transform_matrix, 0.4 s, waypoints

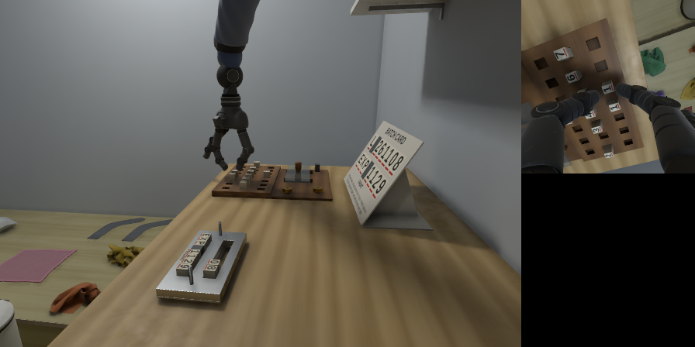R 674 -570 870, 0 0 -100, 34 94 0, 71, tips 0 -24 176, 15 21 178, -15 118 160. Base. Camera -299 -848 1122, 94 18 -27, 19 -98 -1
matrix: -0.939 0.345 0.000 0.674 0.345 0.939 0.004 -0.570 0.001 0.003 -1.000 0.870; gripper: 0.071; thumb: 0.000 -0.024 0.176; index: 0.015 0.021 0.178; middle: -0.015 0.118 0.160
base: 0.000 0.000 0.000

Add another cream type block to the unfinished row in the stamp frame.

matrix: -0.942 0.337 -0.001 0.674 0.337 0.942 0.005 -0.570 0.002 0.004 -1.000 0.847; gripper: 0.072; thumb: 0.000 -0.024 0.177; index: 0.015 0.020 0.178; middle: -0.015 0.119 0.160
